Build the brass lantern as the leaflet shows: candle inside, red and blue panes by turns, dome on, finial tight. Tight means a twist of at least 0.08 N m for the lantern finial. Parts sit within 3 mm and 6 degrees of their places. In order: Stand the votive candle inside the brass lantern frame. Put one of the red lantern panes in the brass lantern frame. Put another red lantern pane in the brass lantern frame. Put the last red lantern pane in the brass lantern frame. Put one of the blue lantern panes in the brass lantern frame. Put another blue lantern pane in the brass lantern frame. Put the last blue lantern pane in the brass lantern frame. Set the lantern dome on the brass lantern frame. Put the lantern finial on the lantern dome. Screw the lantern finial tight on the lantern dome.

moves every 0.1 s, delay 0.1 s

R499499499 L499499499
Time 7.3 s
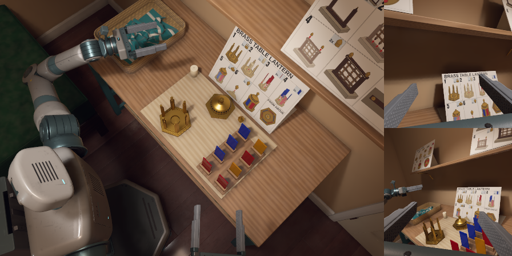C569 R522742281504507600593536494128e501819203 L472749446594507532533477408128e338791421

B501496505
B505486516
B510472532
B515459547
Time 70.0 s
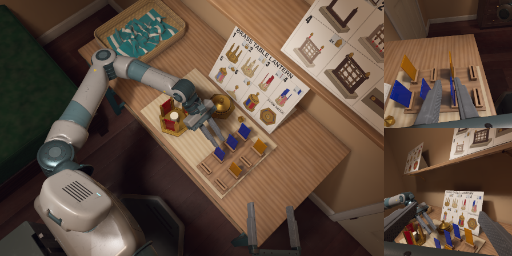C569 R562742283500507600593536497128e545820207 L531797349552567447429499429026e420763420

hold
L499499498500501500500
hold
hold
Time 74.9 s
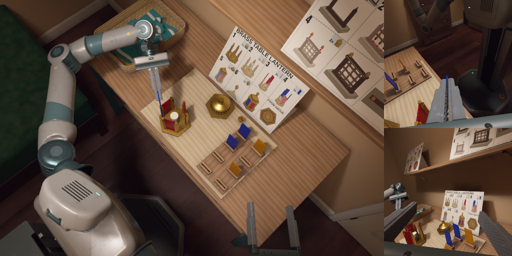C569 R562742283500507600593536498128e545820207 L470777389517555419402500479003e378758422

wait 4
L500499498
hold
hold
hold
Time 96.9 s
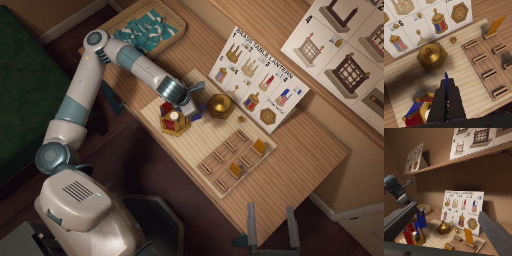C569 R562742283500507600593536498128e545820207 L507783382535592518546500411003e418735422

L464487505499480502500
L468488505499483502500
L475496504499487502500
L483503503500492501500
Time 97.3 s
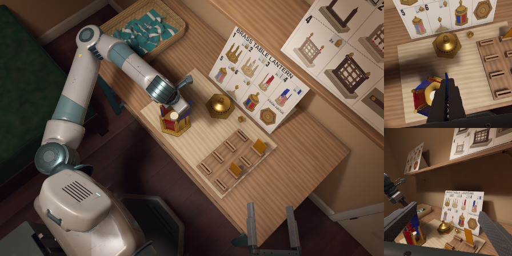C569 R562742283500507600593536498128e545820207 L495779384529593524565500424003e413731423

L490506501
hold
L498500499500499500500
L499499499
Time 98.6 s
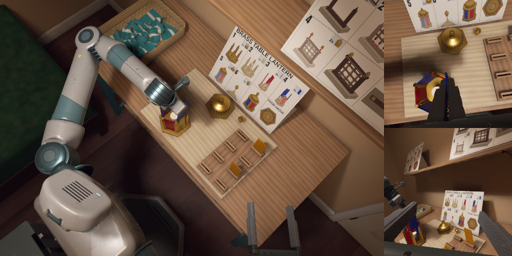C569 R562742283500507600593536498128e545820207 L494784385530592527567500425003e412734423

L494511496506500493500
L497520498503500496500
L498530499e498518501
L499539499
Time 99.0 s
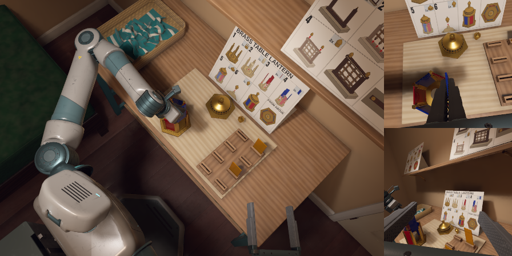C569 R562742283500507600593536498128e545820207 L492791383537587533567500425003e411739423

L499545500
L499545500
L499541500
L499531500
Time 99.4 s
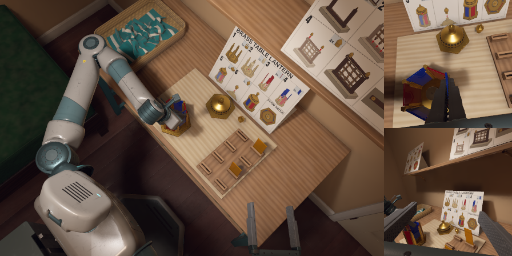C569 R562742283500507600593536498128e546820207 L492806383537587533567500425003e410749423

L499523500
L499512500
L499505499500500500500
hold
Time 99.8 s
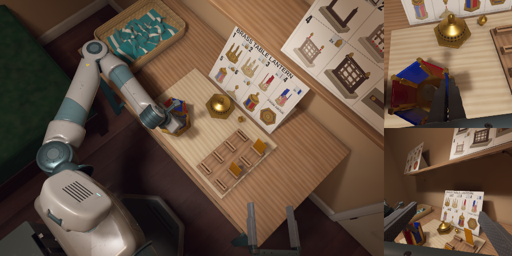C569 R562742283500507600593536498128e546820207 L492812383537587533567500425003e410754423

hold
hold
L499500500500500500523
hold
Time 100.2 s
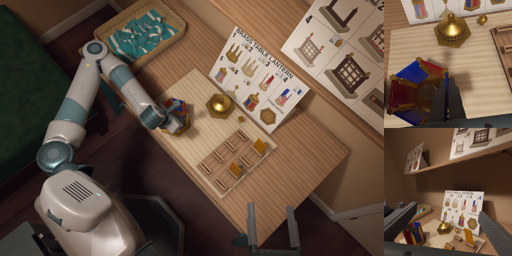C569 R562742283500507600593536498128e546820207 L492812383537587533567500425003e410754423

hold
hold
L499498499
L499490499e499491502
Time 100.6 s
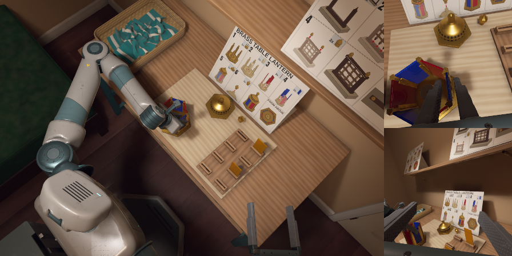C569 R562742283500507600593536498128e546820207 L492812383537587533567500426026e410754423

L499480500e501484501
L501468501500501499500e500477501
L502460504500503499500e496475501
L509454511501508496500e483474503
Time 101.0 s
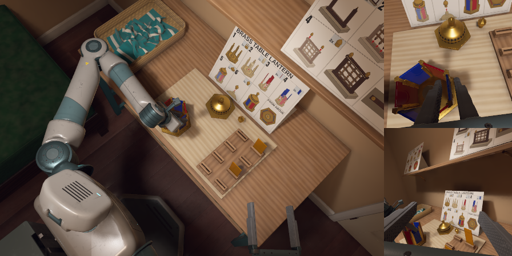C569 R562742283500507600593536498128e545820207 L493804383538586533566500425026e410747424

L516455518502514493500
L525469525503518491500
L532486529504520489500
L535502530504521489500
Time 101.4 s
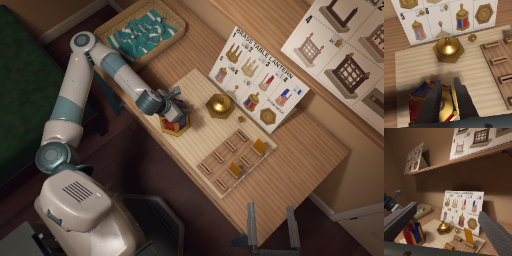C569 R562742283500507600593536498128e545820207 L499792389549583528553497415026e400743425

L536510528504521489500e470518501
L534515526504521489500e476519499
L534517524504521488500e482518498
L533520523504521488500e486518498
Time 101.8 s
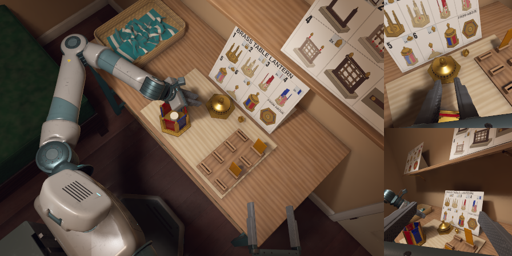C569 R562742283500507600593536498128e545820207 L512795399564575517530496405026e391749425

L533521523504520489500
L531521521504518490500
L528520520503516491500
L524517516502513492500
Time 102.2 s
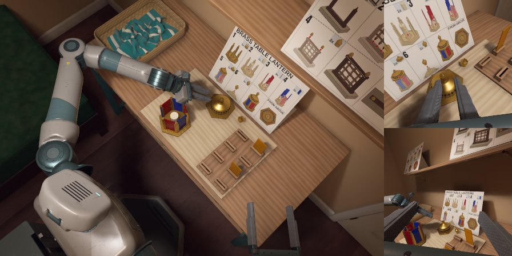C569 R562742283500507600593536497128e545820207 L523802407575566504507498400026e390754424

L519514514502510494500
L512509508
hold
hold
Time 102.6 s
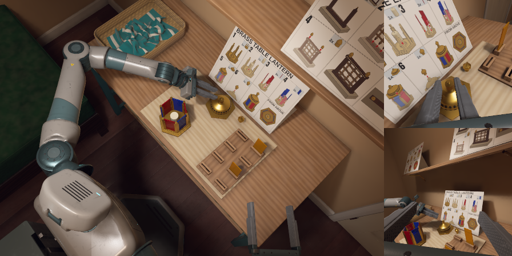C569 R562742283500507600593536497128e545820207 L530807412579561497496500400026e392755424

hold
hold
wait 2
L499499498
L499500498500501500500
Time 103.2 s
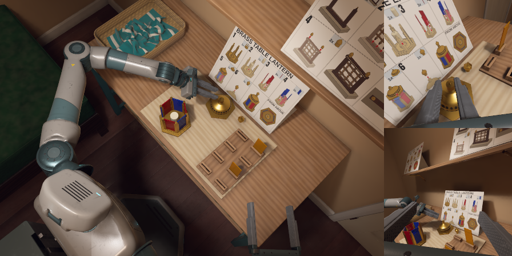C569 R562742283500507600593536498128e545820207 L530807412579561497496500400026e392756424

hold
hold
L500499499
hold
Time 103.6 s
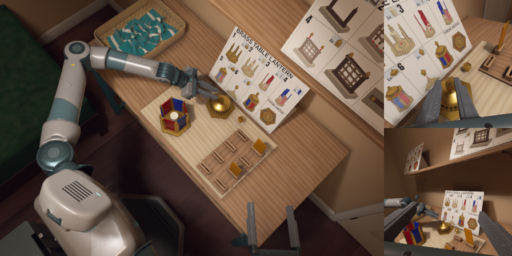C569 R562742283500507600593536498128e545820207 L530808411579561496495500400026e392755424

hold
L504507499500500500524
L509516498
L515526498e519514498
L518529498e523516497
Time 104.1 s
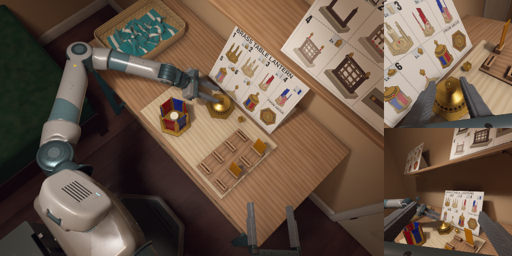C569 R562742283500507600593536497128e545820207 L533813411579561496495500400050e396758424

L518527498e522514497
L515520498e519512497
L509511499e512508498
Le505504499
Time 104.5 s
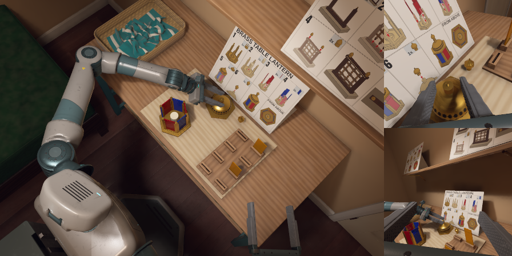C569 R562742283500507600593536497128e545820207 L538821411579561496495500400050e402762423

L500500500
hold
hold
L500499499500500500460
L500499499500500500460
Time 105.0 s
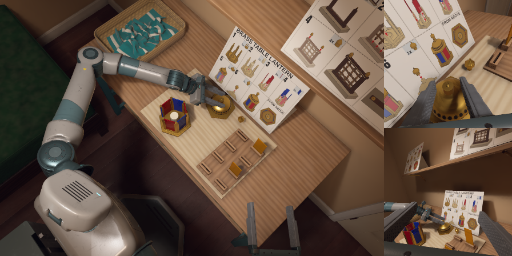C569 R562742283500507600593536498128e545820207 L538821411579561496495500400039e402763423

L499499499500500499462
hold
L499498500
L499491500
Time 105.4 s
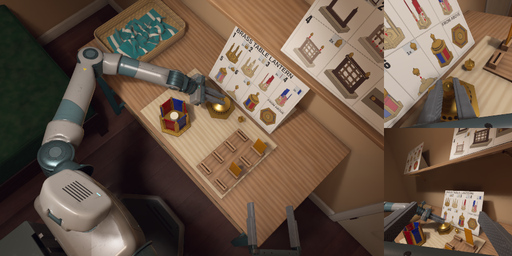C569 R562742283500507600593536498128e545820207 L538820410579561496495500400021e402763423

L497481500
L493468499
L487459498500501500500e489476504
L480450498500503500500e481468505
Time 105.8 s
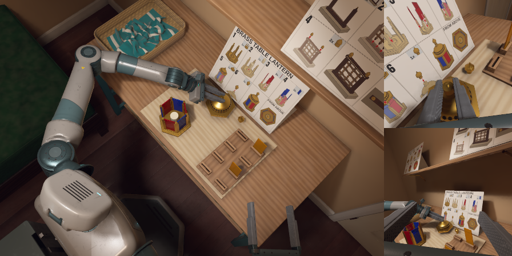C569 R562742283500507600593536498128e545820207 L537812411579561496495500400021e399759423

L475443497500504500500
L469442496500505500500
L464444492500505500500
L456451486500506500500
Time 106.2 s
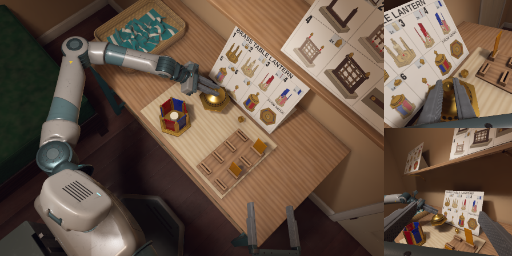C569 R562742283500507600593536498128e545820207 L525791409579561492490500401021e389748425

L449460481500506500500e453482496
L443472476500506500500e448487493
L440483473500506500500e445493490
L439492470500505500500e444498487
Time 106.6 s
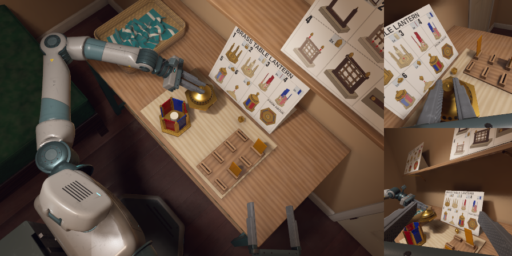C569 R562742283500507600593536498128e545820207 L509783403578561488484500401021e372742423

L441496470500505500500e446500485
L447499473499504500500e451500484
L455501477499504500500e458501484
L467506482e470502488
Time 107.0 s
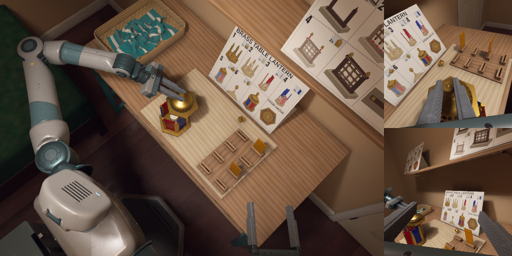C569 R561742283500507600593536498128e545820207 L490782394578561484480500402021e354742417

L478510488500502500500e481503491
L489509493
hold
hold
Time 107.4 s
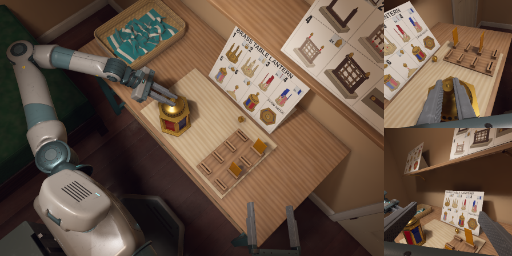C569 R562742283500507600593536498128e545820207 L485785391577561482478500402021e348743415

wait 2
L499500499
L499502499500501500500
L499505499
L500505499
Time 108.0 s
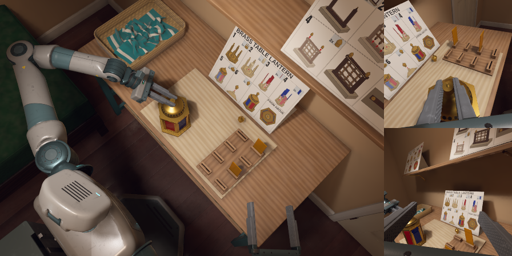C569 R562742283500507600593536498128e545820207 L485786391577561482477500403021e348743415

L500506499
L500505499
L499506499
L499506499
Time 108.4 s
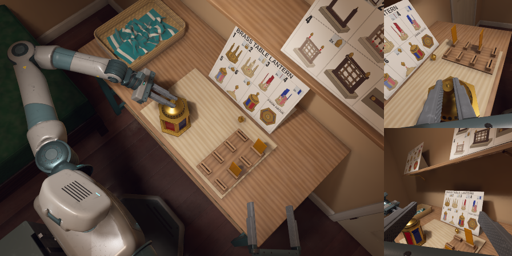C569 R562742283500507600593536498128e545820207 L485788391577561482477500403021e349744415

L499505499
hold
hold
L499500499500500500529
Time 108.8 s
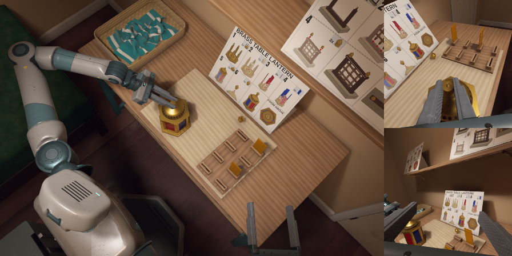C569 R562742283500507600593536498128e545820207 L485790391577561482477500403021e349744415

hold
hold
hold
hold
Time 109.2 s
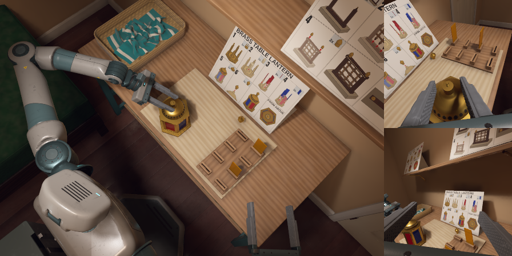C569 R562742283500507600593536498128e545820207 L485790391577561482477500403050e349745415

L496493500
L493486501
L496482500500500501500
L504485497500499502500
L521500493500497506500
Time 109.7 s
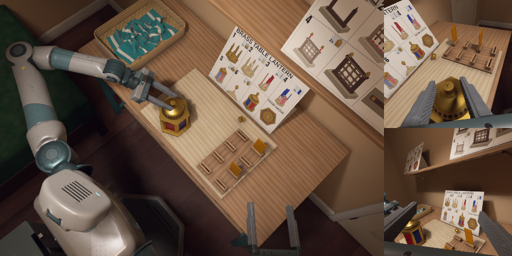C569 R561742283500507600593536498128e545820207 L483786391577561482477500403050e348743415

L536516490500494511500
L548528489500492515500e583497528
L553532490500490518500
L554531493500489519500
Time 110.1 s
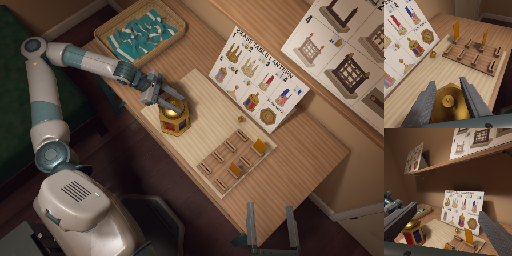C569 R562742283500507600593536497128e545820207 L496792388569571486484497401050e372743423

L553529496500489520500
L552527499500489520500
L551526501500489520500
L550525503500489520500e592491487
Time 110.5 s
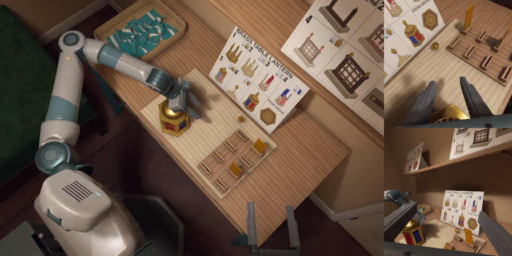C569 R562742283500507600593536497128e545820207 L514802387551586493498494400050e405741424

L550524504500489520500
L551523506500489520500
L552523506500489520500
L552522507500490519500
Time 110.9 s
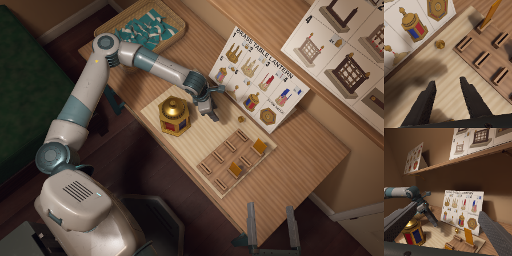C569 R562742283500507600593536497128e546820207 L535812389526596498514494401050e436739416

L551521507501490518500
L547518507501492515500
L542516506501493512500
L534513505500494509500
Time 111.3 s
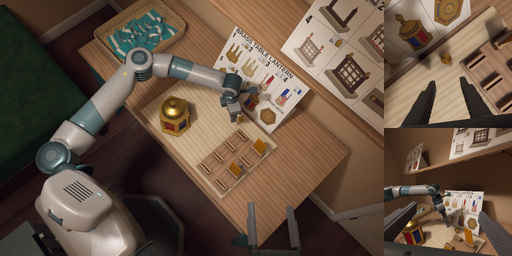C569 R562742283500507600593536497128e546820207 L550818391508600500524498403050e463742400

L527510505500496507500
L516507503
L507503503501499501500
hold
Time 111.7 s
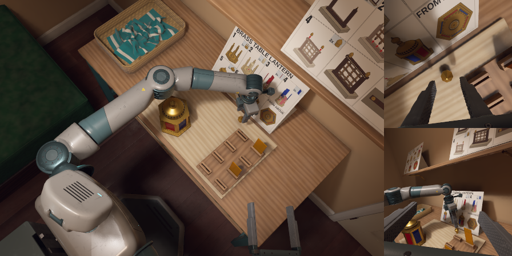C569 R562742283500507600593536497128e546820207 L560822392499600499528499404050e475745388

hold
hold
hold
hold
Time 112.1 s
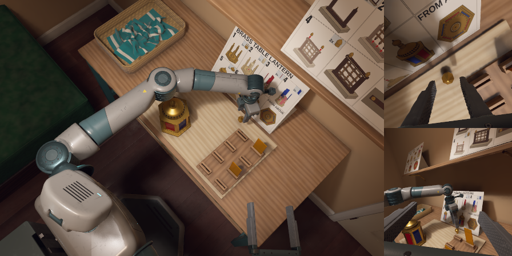C569 R562742283500507600593536498128e546820207 L560822392500600500529500404050e475745388

hold
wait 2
L497507500500500500505
L497516500
L496526500
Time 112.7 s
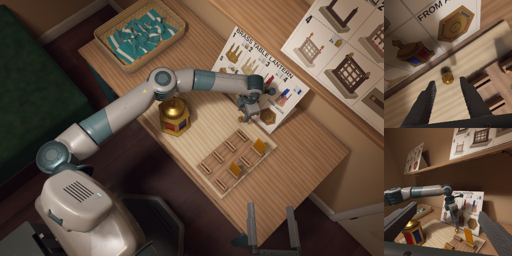C569 R562742283500507600593536498128e546820207 L560823392500600500529500404055e475746388

L497529500
L497528499
L498522499
L498514500
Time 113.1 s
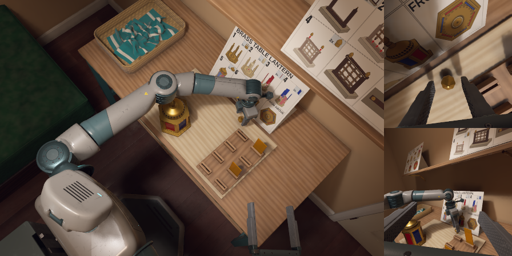C569 R562742283500507600593536498128e546820207 L559834392500600500529500404055e475752387

hold
hold
hold
L498499500500500500467
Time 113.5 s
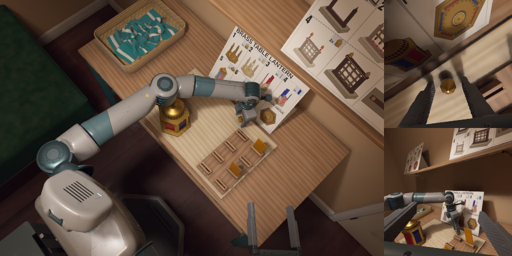C569 R562742283500507600593536498128e546820207 L559836392500600500529500404055e475753387

hold
hold
hold
L498497499
L498491499500500500493
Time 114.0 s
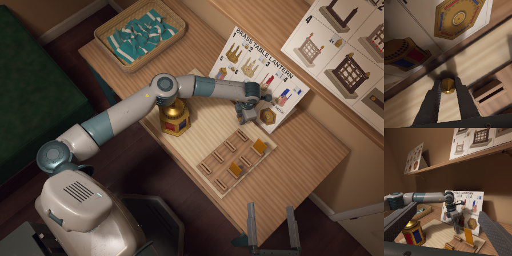C569 R562742283500507600593536498128e546820207 L559836392500600500529500404028e475753387

L497482500500500500504
L491473500500499499500
L482467500500497499500
L468465499500493500500
